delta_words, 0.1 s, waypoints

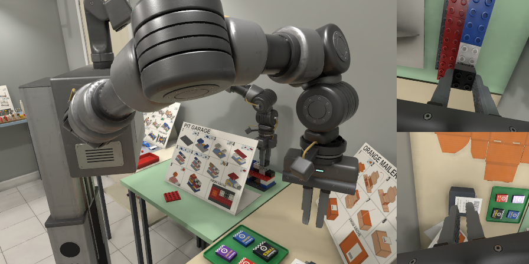R 196 316 417, -1 100 0, -89 0 46, 12. L 280 539 1123, 0 100 0, 73 0 68, 31. Base. Camera 652, -1 33 94, 100 4 0

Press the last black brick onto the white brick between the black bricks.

R left 1 near 1 tipaway 0 L left 1 down 8 away 1 ccw 1 close 31 B500500500
